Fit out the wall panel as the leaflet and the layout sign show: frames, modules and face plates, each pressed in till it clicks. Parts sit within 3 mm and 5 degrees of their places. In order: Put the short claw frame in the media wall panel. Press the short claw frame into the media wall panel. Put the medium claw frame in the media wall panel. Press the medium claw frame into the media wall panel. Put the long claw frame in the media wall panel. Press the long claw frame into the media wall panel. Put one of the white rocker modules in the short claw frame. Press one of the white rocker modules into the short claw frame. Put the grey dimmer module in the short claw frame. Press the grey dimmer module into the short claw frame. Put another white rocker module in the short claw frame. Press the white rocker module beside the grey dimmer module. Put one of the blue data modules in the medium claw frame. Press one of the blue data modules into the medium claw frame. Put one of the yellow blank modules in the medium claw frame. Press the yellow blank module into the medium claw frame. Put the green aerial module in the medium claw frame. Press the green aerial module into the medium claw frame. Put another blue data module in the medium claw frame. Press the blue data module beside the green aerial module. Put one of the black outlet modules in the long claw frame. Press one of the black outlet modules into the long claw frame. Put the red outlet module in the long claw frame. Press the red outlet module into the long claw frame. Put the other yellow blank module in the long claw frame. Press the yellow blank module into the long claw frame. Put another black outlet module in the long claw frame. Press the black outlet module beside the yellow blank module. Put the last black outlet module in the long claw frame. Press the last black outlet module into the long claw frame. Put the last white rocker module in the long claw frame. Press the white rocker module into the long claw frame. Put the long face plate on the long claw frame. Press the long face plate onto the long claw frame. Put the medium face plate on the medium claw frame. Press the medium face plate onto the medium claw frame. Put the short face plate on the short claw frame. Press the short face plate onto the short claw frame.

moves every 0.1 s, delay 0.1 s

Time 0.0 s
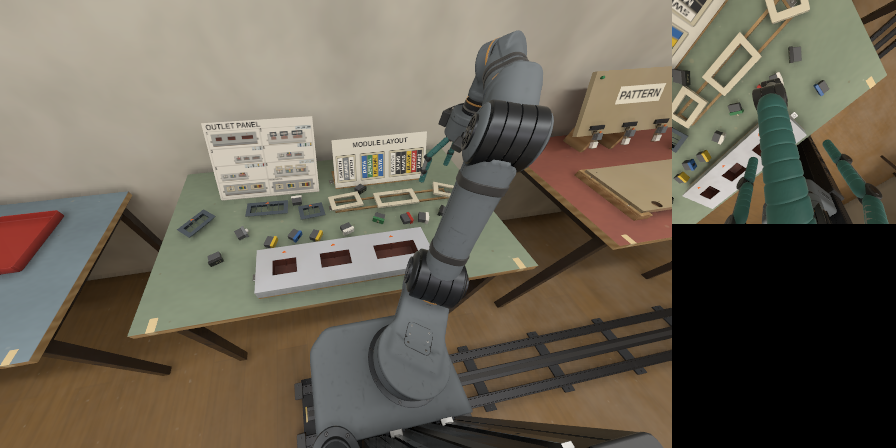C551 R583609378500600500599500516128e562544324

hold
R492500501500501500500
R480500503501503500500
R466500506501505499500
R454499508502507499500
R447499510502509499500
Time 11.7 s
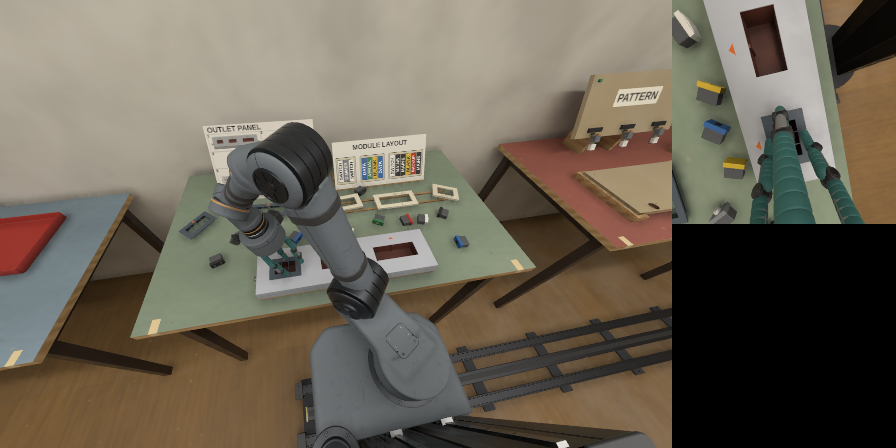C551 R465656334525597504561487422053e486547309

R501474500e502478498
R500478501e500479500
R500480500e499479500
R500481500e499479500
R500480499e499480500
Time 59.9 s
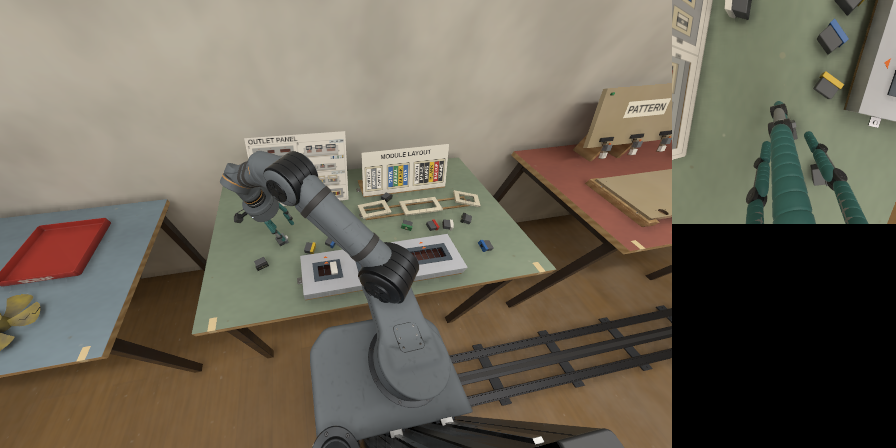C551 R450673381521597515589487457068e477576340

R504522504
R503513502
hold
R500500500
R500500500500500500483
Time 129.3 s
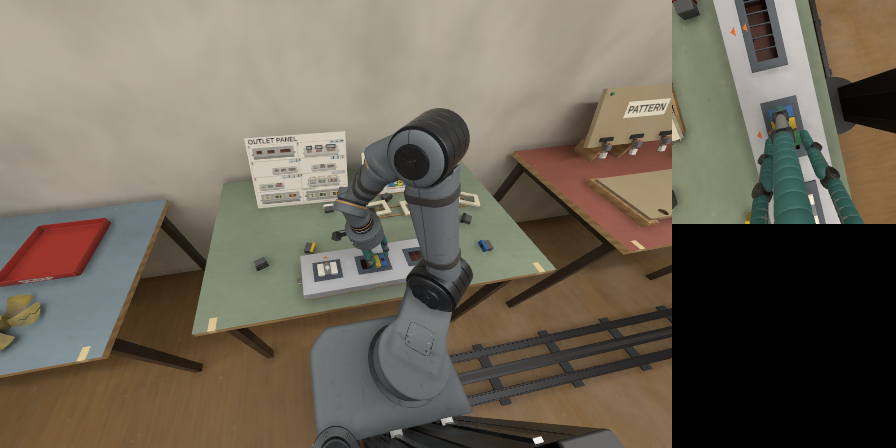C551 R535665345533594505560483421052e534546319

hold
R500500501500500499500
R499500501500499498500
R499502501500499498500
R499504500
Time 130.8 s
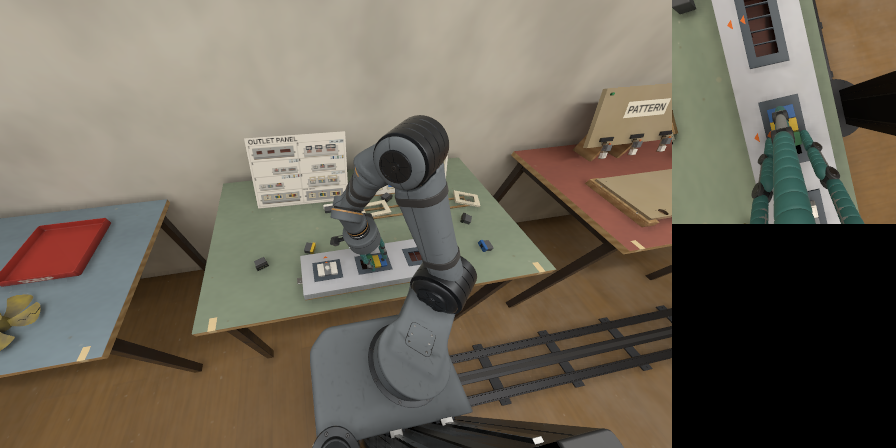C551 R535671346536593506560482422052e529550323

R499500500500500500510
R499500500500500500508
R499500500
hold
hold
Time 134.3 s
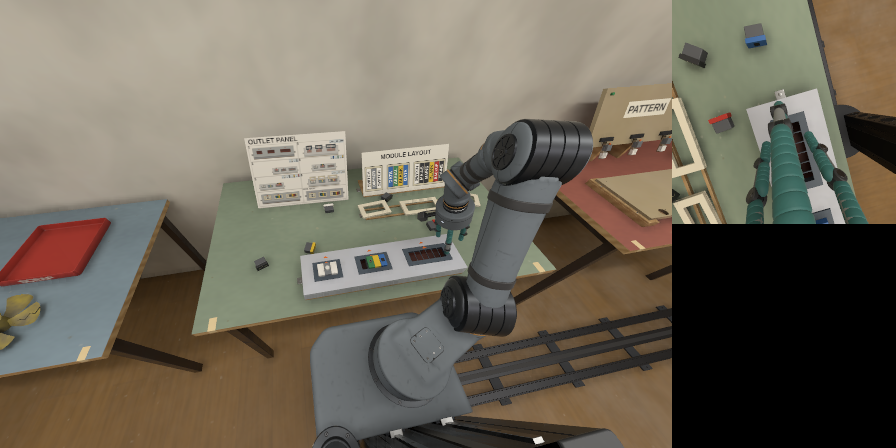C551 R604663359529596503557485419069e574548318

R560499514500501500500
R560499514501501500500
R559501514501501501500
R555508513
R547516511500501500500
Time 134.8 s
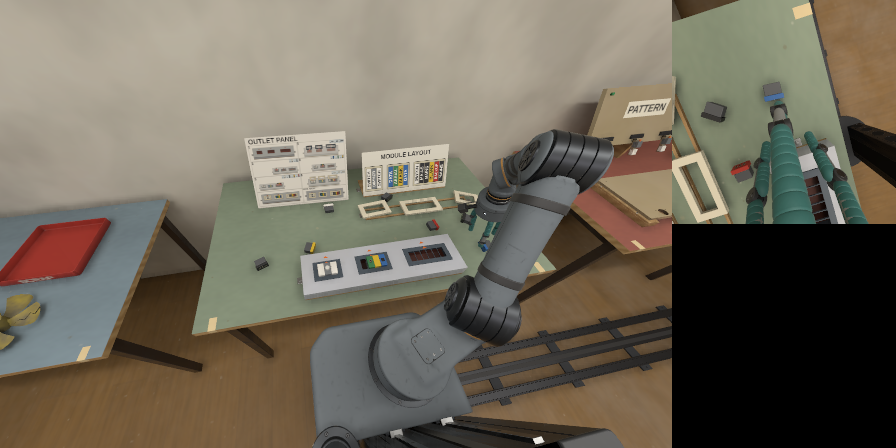C551 R637663366526597502555487418068e592555323

R530520508
R515520505501500499500
R505512503
hold
hold
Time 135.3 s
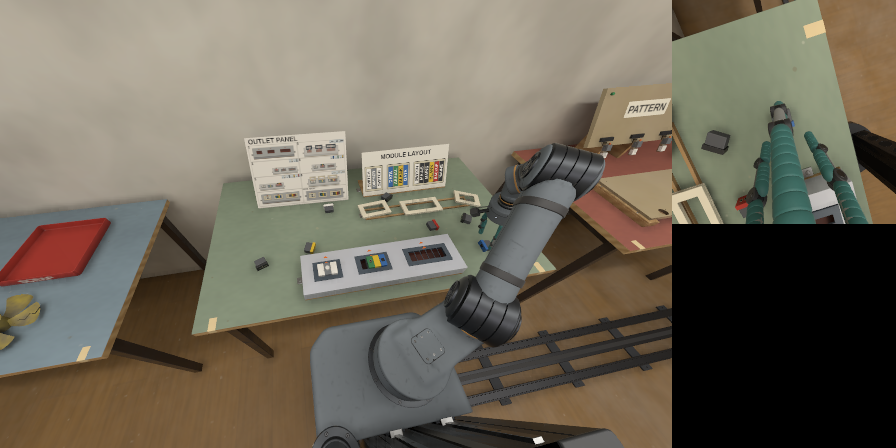C551 R649672368525597501555487417069e602565328

hold
hold
hold
R503512501500501500500
R506523501
R508527502500501500500
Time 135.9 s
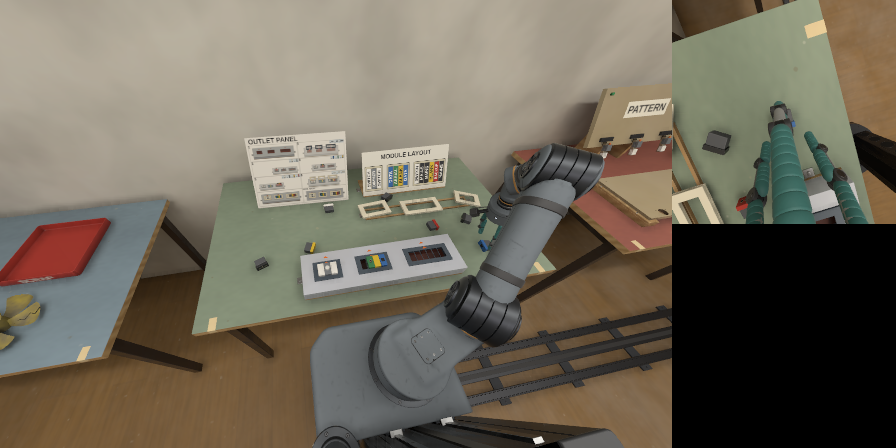C551 R649673368526597502554487417068e603566329

R507523502e510518504
R504513500e506511501
R501504499
hold
R499500501501500500482
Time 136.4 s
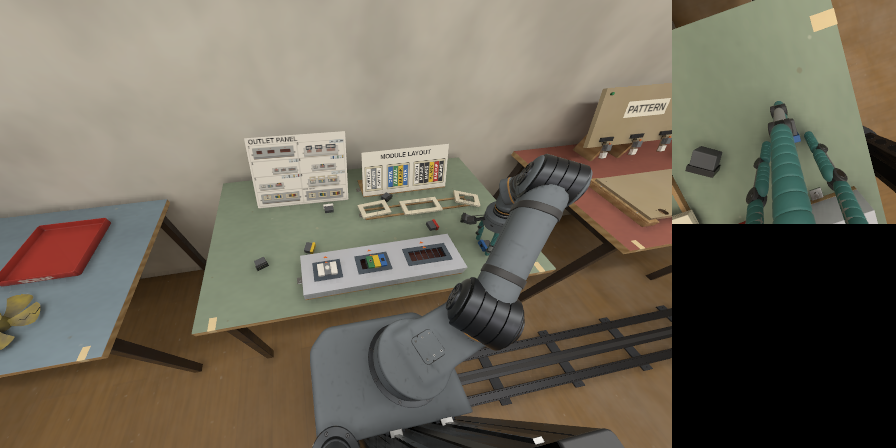C551 R652683368526597501553487416069e606573332

R500500500
hold
hold
hold
hold
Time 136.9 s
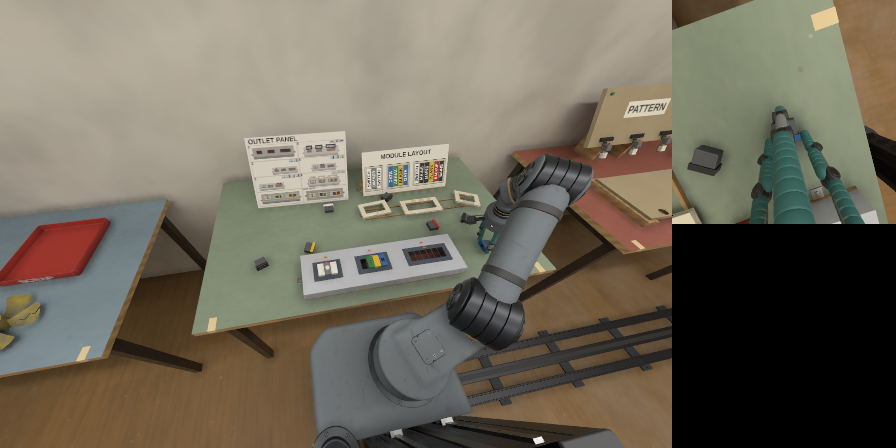C551 R652683369526597502553488416053e606572331

hold
hold
R500487500
R498473499
R487462497
R475459495
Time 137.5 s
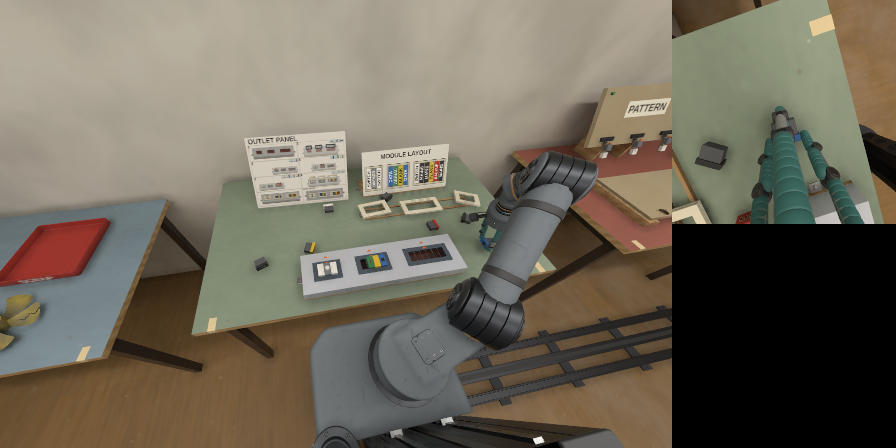C551 R651677368526597502553488416052e605569329

R460465493499499500500
R448476489
R441487488499499500500
R439494487
R438499487499499501500
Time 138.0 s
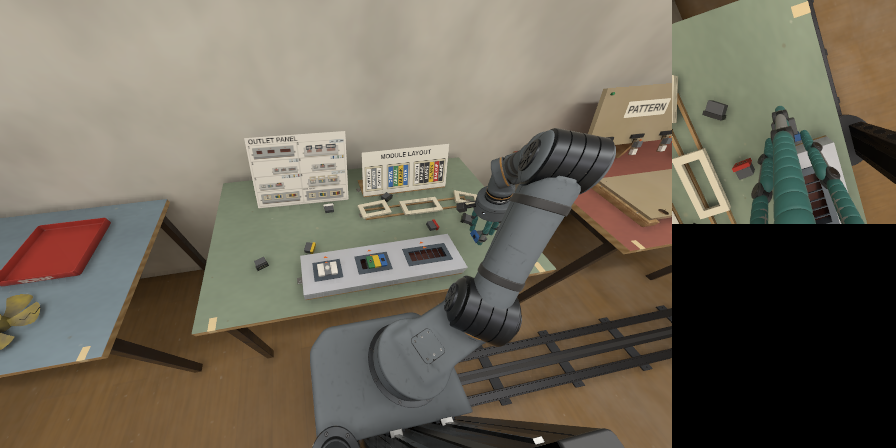C551 R629661364526596503554487417052e589553321

R438501488499499501500e471489490
R439501487499499501500
R439501486499499501500
R438501487499498501500
R438501488
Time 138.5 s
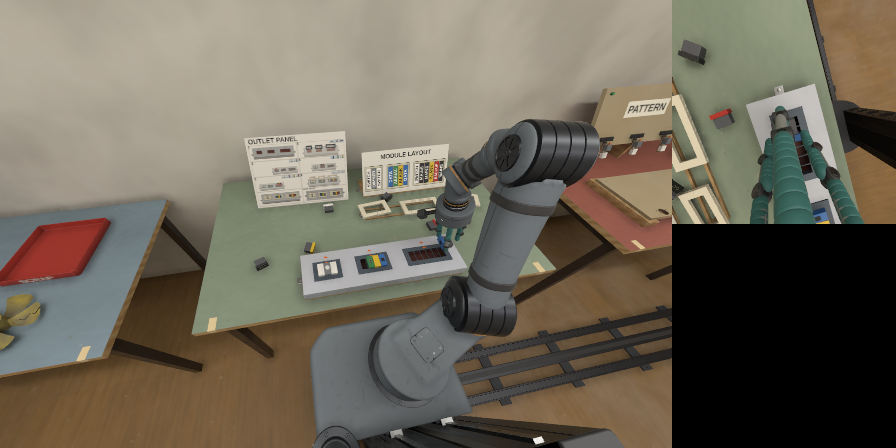C551 R595661358527596503556487418052e572546316

R438501487499499501500
R438501487500499501500
R439501488500499501500
R439501488499499501500e472501502
R438501488499499501500e472503502
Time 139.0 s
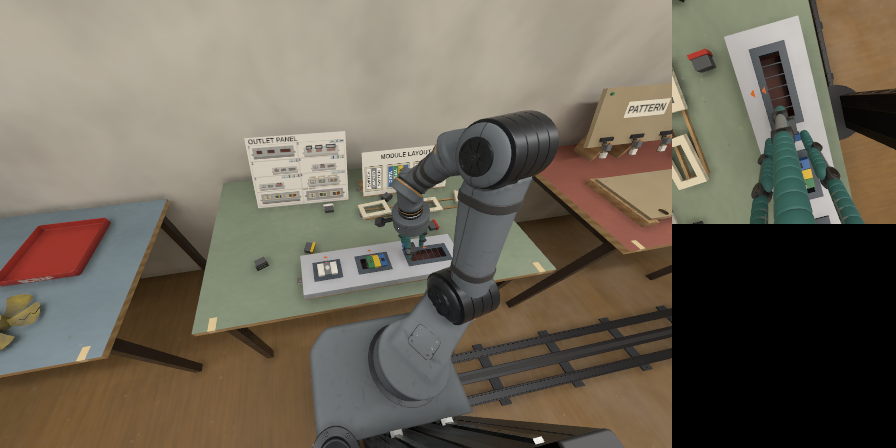C551 R562661352527596504558487420052e555543314

R438501487499498501500
R439501487
R438502488
R442504488
R449506489500499501500
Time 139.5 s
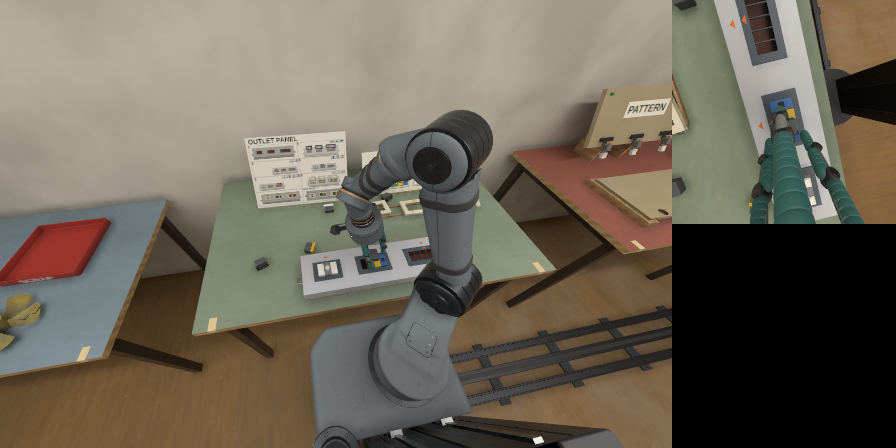C551 R529661345527596504560487421052e537545316

R466513493
R483518497
R495513499
hold
hold
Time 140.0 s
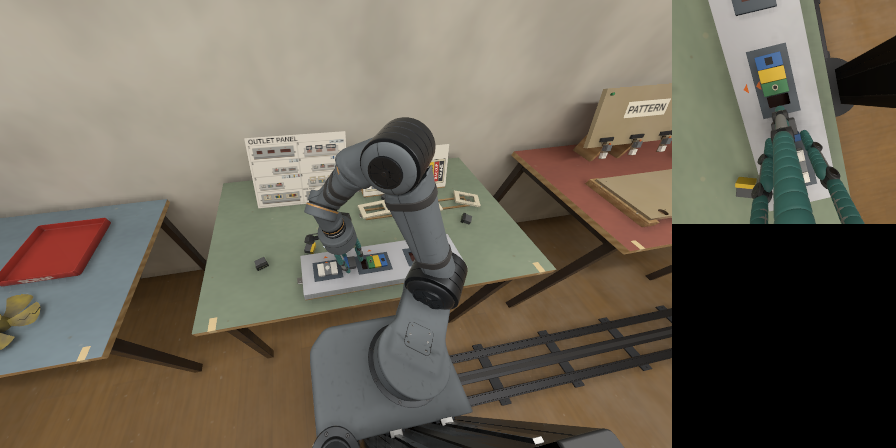C551 R513668342527596504561487422052e523549319

R500500500
R500502500
R501508500
R503513500
R506510501
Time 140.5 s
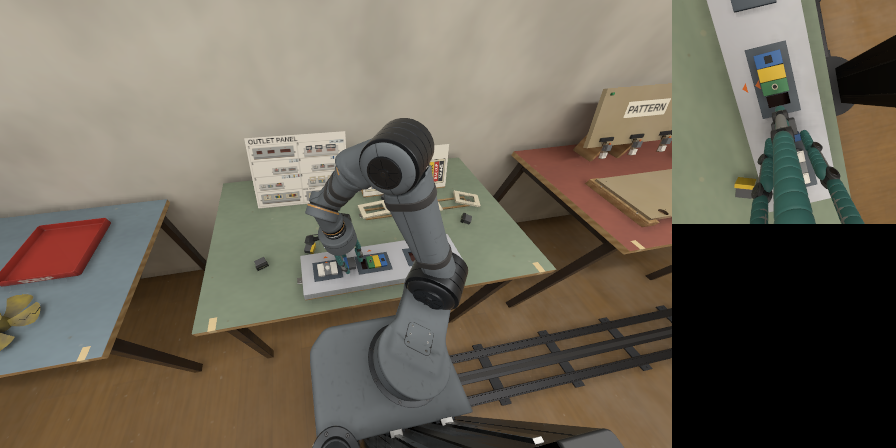C551 R513669342526597504561487422052e523550320

R508503501
R509496501500500499500
R509492502500500498500
R512490502500500497500
R514491502501500496500
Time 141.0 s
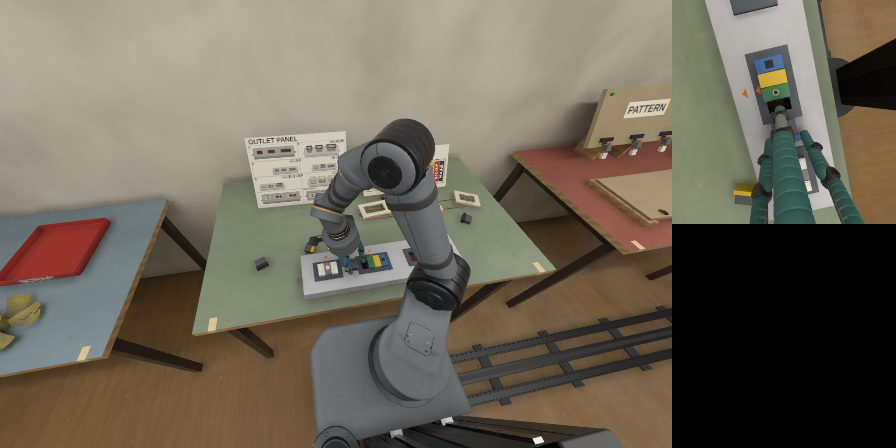C551 R516670343526596504561487422053e525550320

R516494503501500496500
R516497503500500495500
R516501503500500495500
R514503502501500496500
R509504501
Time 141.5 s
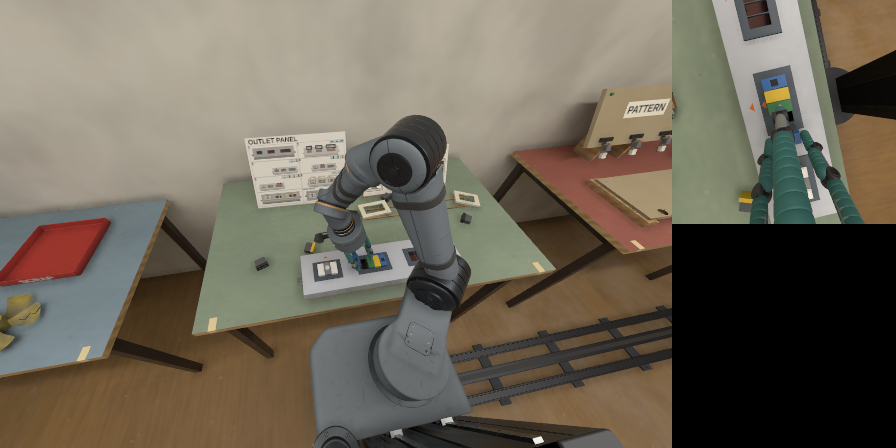C551 R522666344531595505560484422053e527548320

R504503501500500498500
hold
hold
R506498501500500500494
R510495502499500502500
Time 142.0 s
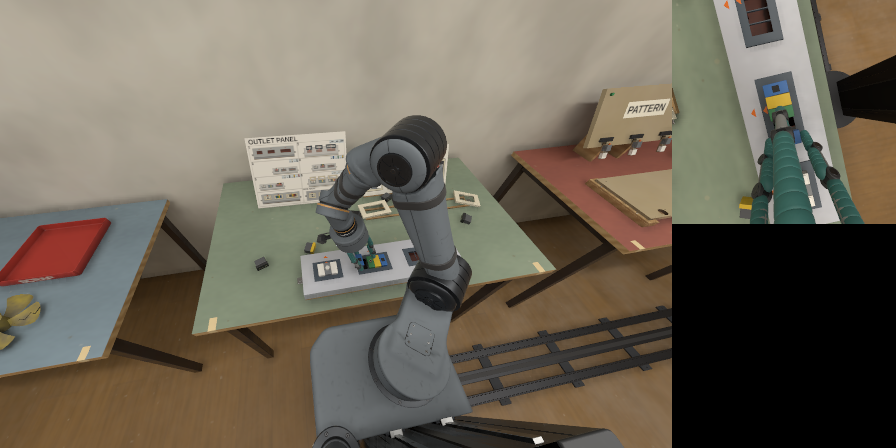C551 R524666344533594505560483422052e527549320

R511497502499500503500
R510501501500500503500
R505501501
R501500501
hold
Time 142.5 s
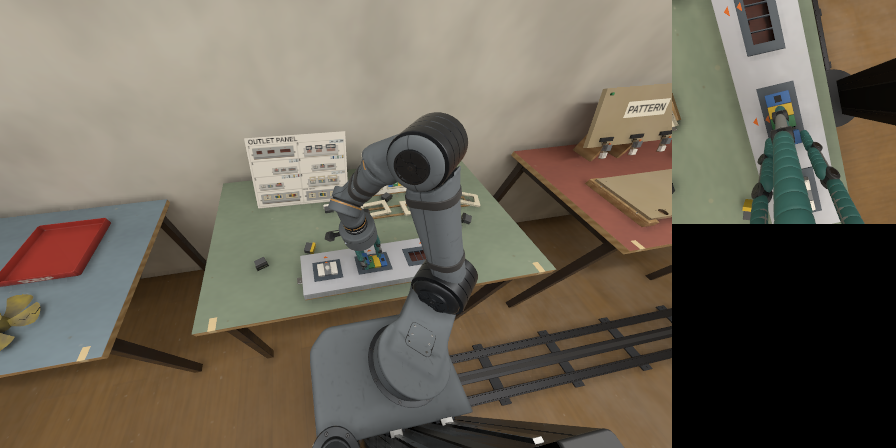C551 R529666345529596505561486422052e533547318

hold
hold
hold
R500500500500500499500
R500500500500501497500
R500501500501501497500
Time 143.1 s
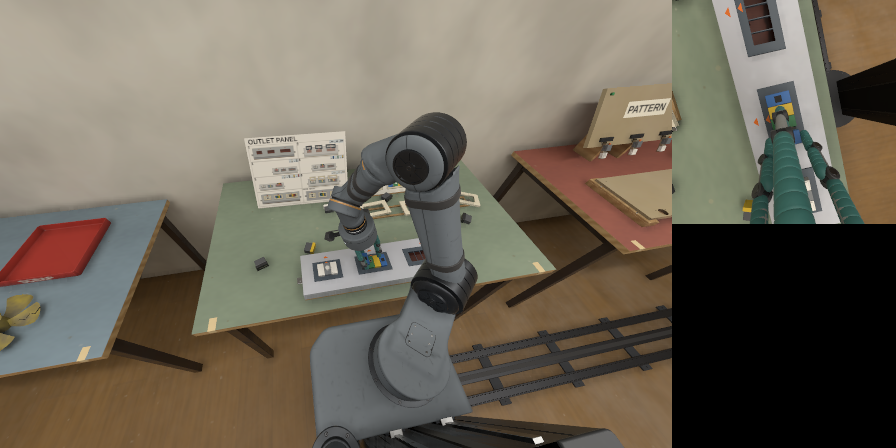C551 R529666345530595505560485422052e533547319

R499503500
R500505499
R500505500
R499505500
R499506500
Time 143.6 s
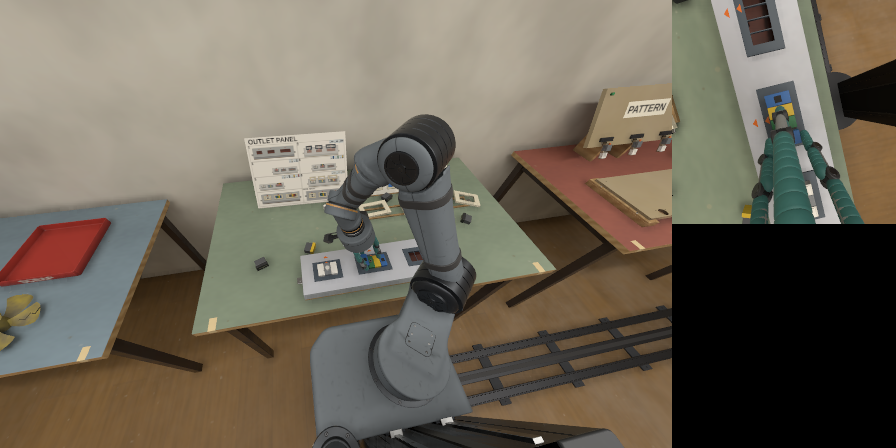C551 R529668345532595505560484421052e530548320

R500506500
R500505500
R500505500
R500504500
hold
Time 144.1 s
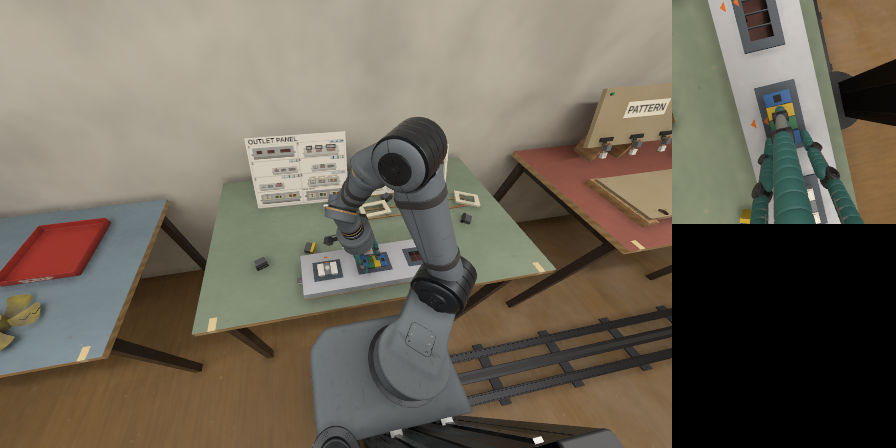C551 R529671345532595505559484421052e528550321

hold
R500500500500500500510
R500500500499500500508
hold
R499500500500500500500
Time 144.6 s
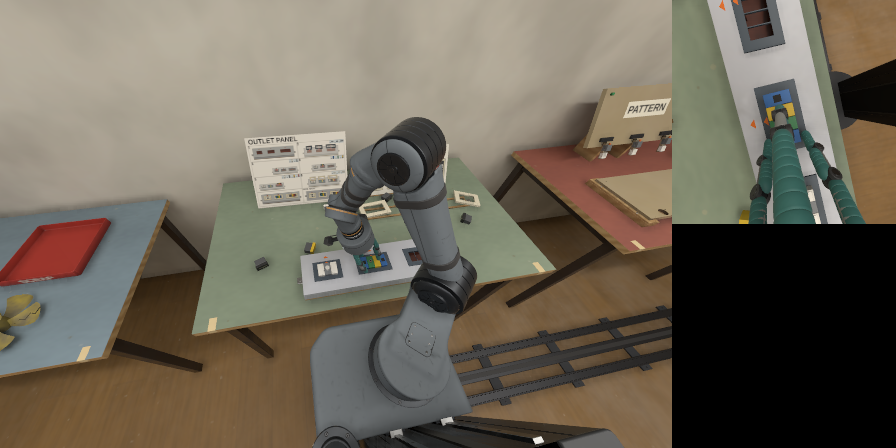C551 R529671345532595504560484421060e528550322

hold
R500496500500500499500
R501491501500499498466
R501491501
hold
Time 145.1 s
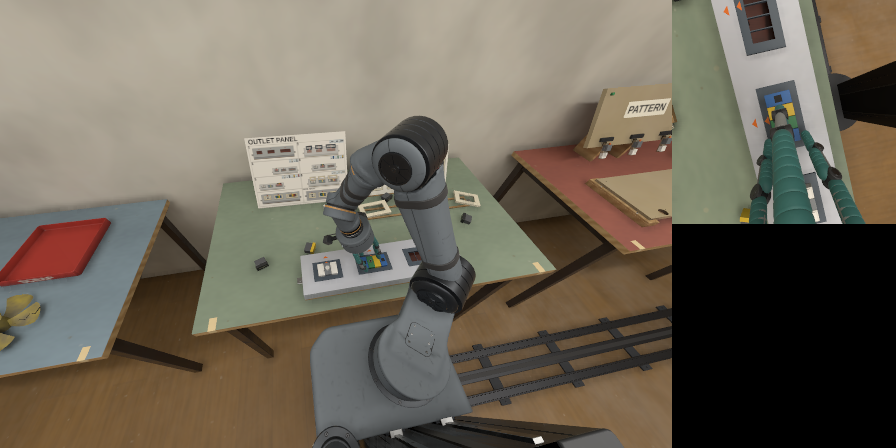C551 R529669345533594505560483422053e528549321

hold
hold
hold
hold
R500503500
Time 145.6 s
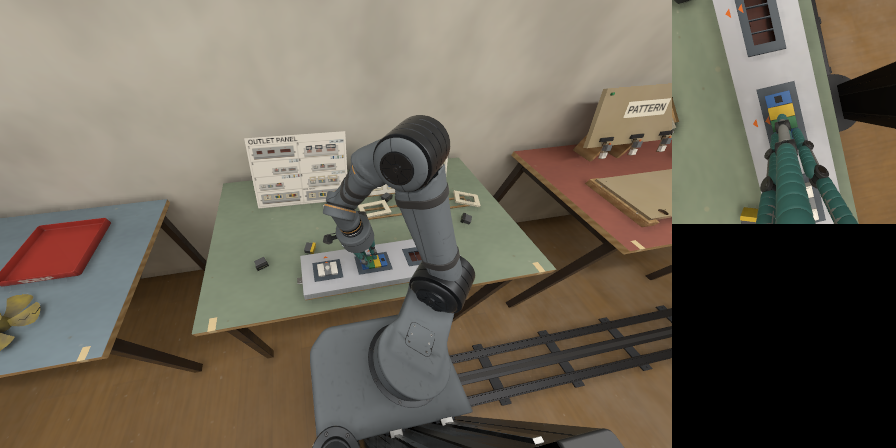C551 R529668345534594505560483422026e529549321

R500508500
R501511500
R502512500
R502513500
hold
